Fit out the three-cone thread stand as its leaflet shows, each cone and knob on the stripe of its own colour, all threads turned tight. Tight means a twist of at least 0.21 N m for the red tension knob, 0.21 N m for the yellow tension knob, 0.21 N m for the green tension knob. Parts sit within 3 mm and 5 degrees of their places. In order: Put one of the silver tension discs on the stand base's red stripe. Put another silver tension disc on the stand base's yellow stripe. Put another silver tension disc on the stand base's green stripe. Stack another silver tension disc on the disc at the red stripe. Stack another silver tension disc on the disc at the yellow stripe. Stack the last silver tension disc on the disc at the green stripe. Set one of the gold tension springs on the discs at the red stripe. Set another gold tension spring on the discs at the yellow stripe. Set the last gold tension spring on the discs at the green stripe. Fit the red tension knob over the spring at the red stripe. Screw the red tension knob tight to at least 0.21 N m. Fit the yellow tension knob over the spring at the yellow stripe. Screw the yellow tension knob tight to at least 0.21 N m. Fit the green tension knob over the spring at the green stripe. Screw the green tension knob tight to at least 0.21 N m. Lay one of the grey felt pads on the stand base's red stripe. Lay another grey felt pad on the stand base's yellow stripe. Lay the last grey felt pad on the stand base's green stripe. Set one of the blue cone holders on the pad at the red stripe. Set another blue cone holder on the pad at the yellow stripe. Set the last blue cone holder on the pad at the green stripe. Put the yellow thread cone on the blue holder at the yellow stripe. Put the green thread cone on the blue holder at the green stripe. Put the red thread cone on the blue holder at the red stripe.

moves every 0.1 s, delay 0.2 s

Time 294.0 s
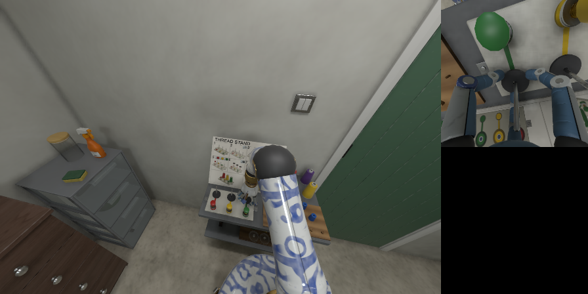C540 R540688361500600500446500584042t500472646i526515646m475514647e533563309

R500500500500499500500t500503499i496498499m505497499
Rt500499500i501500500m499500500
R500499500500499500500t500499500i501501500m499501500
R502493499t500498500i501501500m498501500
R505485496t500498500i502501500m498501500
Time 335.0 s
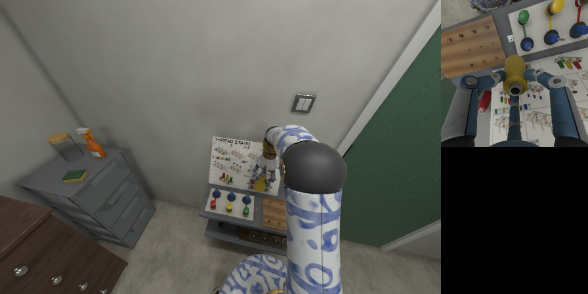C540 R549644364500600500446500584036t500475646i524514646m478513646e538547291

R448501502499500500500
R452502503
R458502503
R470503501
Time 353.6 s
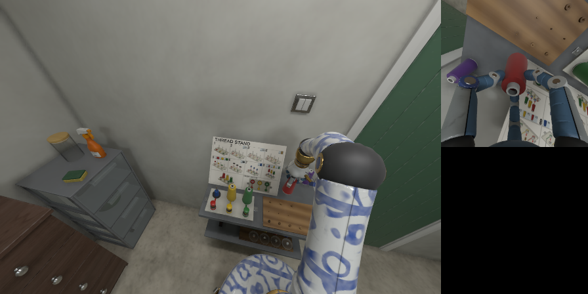C540 R590652363509599512403506523036t500473646i523513647m479513646e558548292

R452492479498504500500
R451493482499504500500
R449493484499504500500
R449494485499503501500
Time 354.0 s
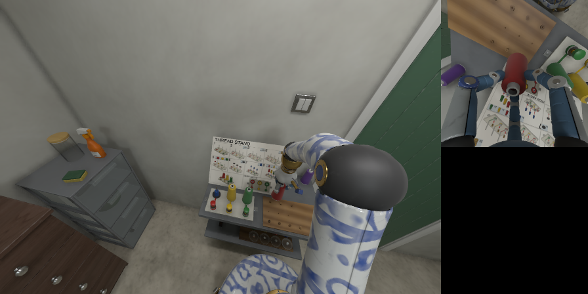C540 R570649354510599511404506529036t500473646i523513647m479513646e549541281

R450494486499503501500
R449495488499504500500
R448495490500504500500
R448495493500503501500
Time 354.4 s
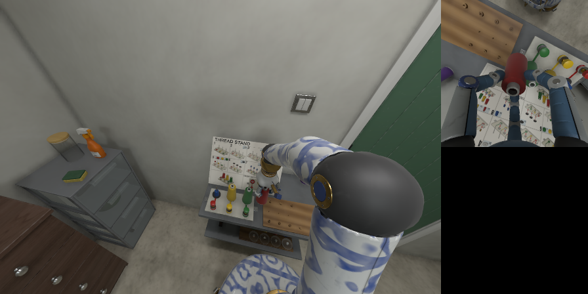C540 R547646348510599510406506534036t500473646i523513647m479513646e543538274

R449495497499503501500
R449496504499504500500
R449496510500504500500e479508512
R453496519500503501500e477512517
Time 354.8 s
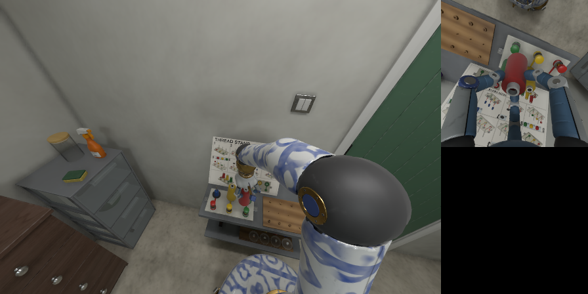C540 R525644346511599509408506539036t500473646i523513647m479513646e536539275

R456497527500503501500m512493495
R461499535500504501500
R466500538501504500500
R473503537
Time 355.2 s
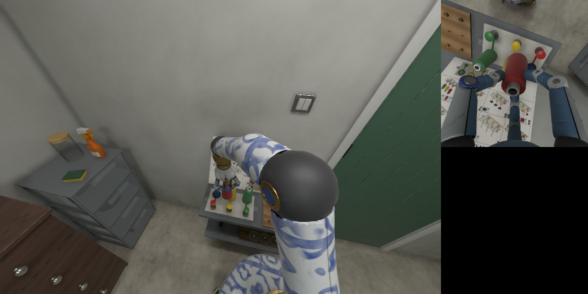C540 R506643357511599508411506544036t500473646i523514647m479513646e526546284

R479506532501501501500
R489507520
R497507508
hold
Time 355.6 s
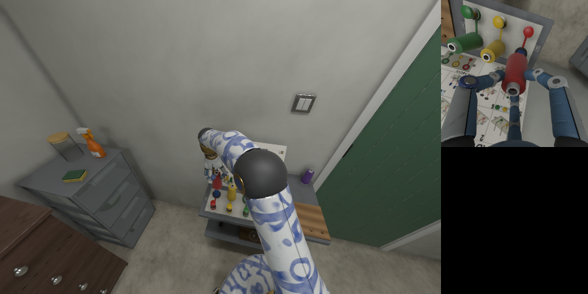C540 R496645370511599508412506547036t500473646i523514647m479513646e520555295

hold
hold
hold
hold
R501503500
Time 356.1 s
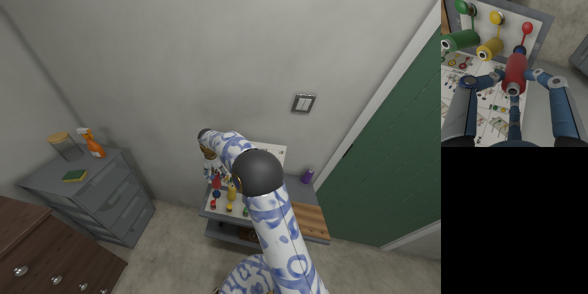C540 R496646371511599509412506547036t500473646i523514647m479513646e520555296

R501508500499500501500
R501516501i485492493m511493495
R500523501499500501500
R500529499
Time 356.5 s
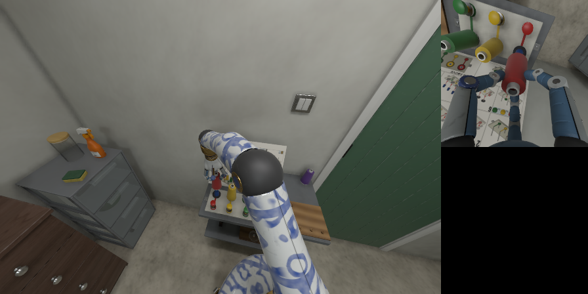C540 R496650371510599508412505547036t500473646i523514647m479513646e520556297

R500531499
R500528500
R500522500
R501515499
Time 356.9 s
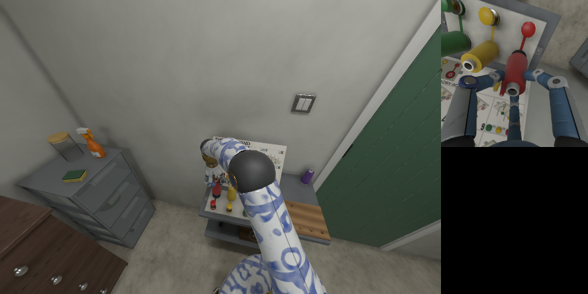C540 R496663371510599507412505546036t500473646i523514646m478512646e518561301

R501509499
R500503500
hold
hold
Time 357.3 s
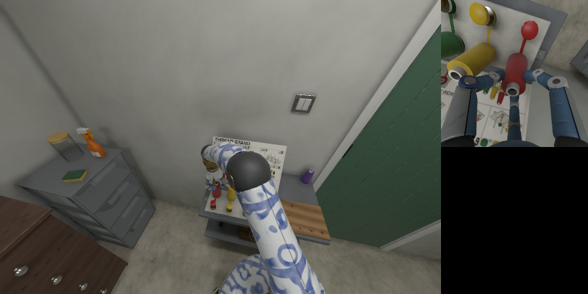C540 R496668371510599507412505546036t500473646i523514646m478512646e517563303

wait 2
R500500500500499500500t500505498i493496497m506497498
R500499500t500499500i499500500m501500500
R500499500500499500500i501500500m499500500
R500497500t500499500i501501500m499501500
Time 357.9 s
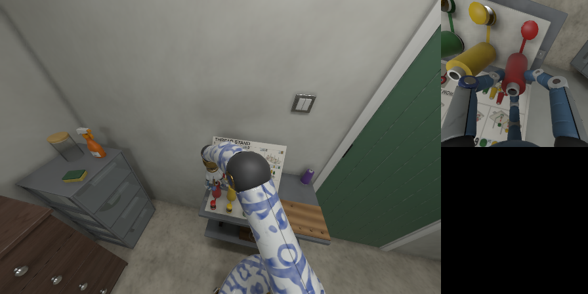C540 R496668371509599507411505546038t500472646i523514647m478513646e518563303

R501491500t500498500i502501500m498501500
R500481499t500497500m498501500
R500469498500503501500t500492500i507504500m492505500
R499460495499507502500t500487500i512506500m488507500
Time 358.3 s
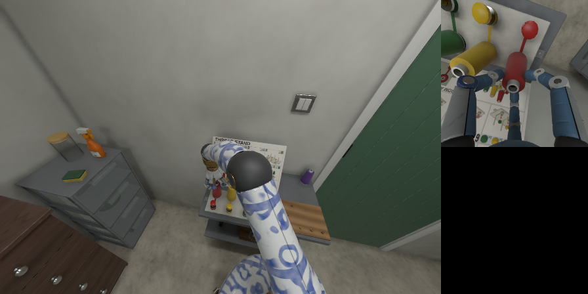C540 R496663371509599507411505545043t500470647i525515647m476514646e518561301

R498458487499512502500m489507500
R496460480498516502500t500494500
R494463474498518503500
R493467469498518503500
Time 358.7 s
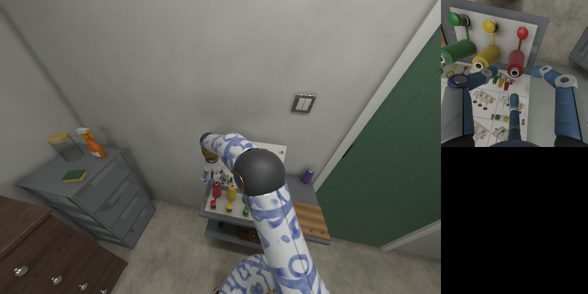C540 R495646365507600505420503559068t500457647i536521647m464521646e521553294

R493475463498518503500
R491485459498518503500
R491499460498518503500
R493512464498516502500
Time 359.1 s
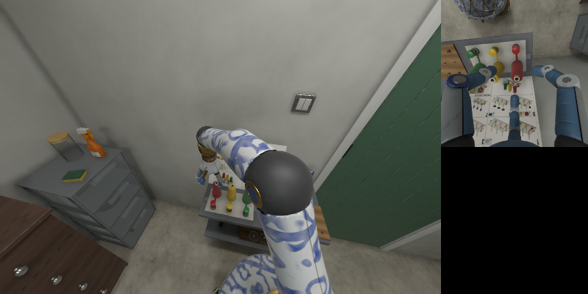C540 R492635350502600502438500579069t500457647i537521647m463521646e525544281

R495518476499511501500
R497517489499506501500
R499510497499503501500
hold
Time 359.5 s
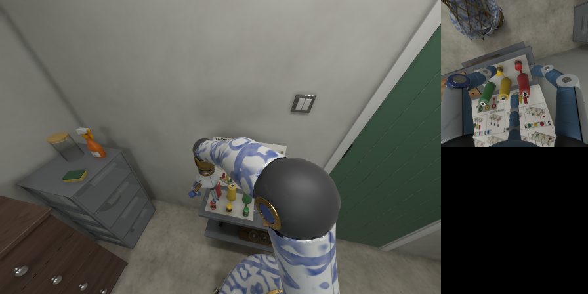C540 R489641339500600500453500588069t500457647i537521647m463522646e525542276

R501500499
hold
R500500500
hold
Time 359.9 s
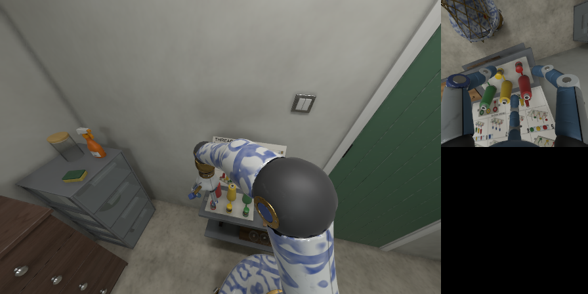C540 R489642339500600500454500589069t500457647i537521647m463522646e525542276

hold
hold
hold
hold
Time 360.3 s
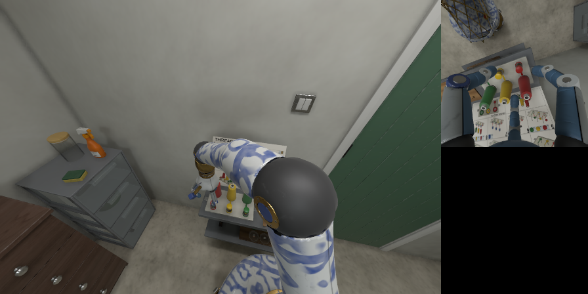C540 R489642339500600500454500589069t500457647i537521647m463522646e525542276

hold
hold
hold
hold
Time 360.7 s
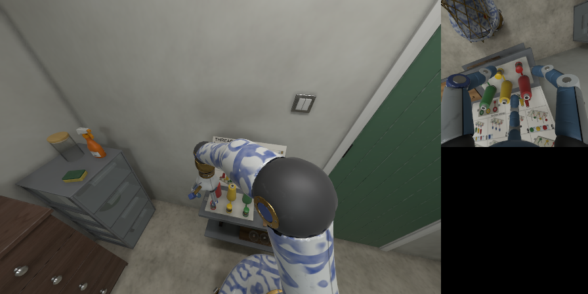C540 R489642339500600500454500589069t500457647i537521647m463522646e525542276

done
